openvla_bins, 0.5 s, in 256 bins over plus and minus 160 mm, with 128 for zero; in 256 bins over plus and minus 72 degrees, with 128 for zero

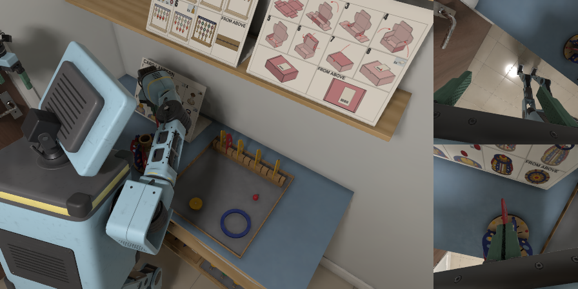R -280 -145 1371, -1 65 76, 99 11 -7, 3. L -749 -228 1104, -1 65 76, 97 20 -16, 110. Base. Camera 1157, 0 -65 -76

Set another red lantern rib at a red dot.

106 170 123 127 127 126 0 128 128 128 128 128 128 255 128 128 128
